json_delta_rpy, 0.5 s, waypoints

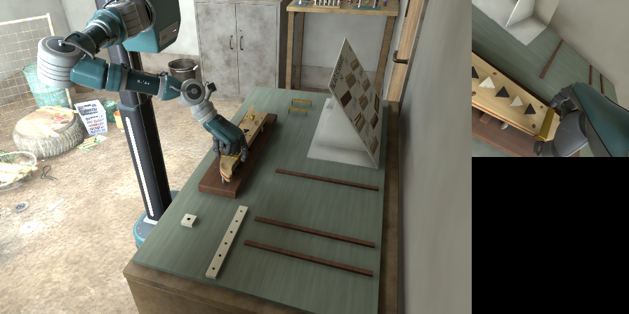R 468 -336 73, -1 0 -100, 100 0 -1, 43, tips 15 6 124, 16 85 126, 6 44 66, -10 42 57, -21 39 52. Base. Camera 811 -1137 700, -31 75 -59, 94 35 -4

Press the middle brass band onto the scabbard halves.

{"arm": {"position": {"x": 2.3, "y": 8.6, "z": 17.8}, "grip": 0.57, "thumb": {"thumb_x": 0.3, "thumb_y": -7.2, "thumb_z": 0.0}, "index": {"index_x": -0.4, "index_y": 8.9, "index_z": -0.1}, "middle": {"middle_x": 0.0, "middle_y": -0.3, "middle_z": 7.5}, "ring": {"ring_x": 0.0, "ring_y": -1.2, "ring_z": 7.9}, "little": {"little_x": -0.4, "little_y": 0.7, "little_z": 5.8}}, "base": {"forward": -0.1, "left": 0.1, "turn_left": 0.0}}
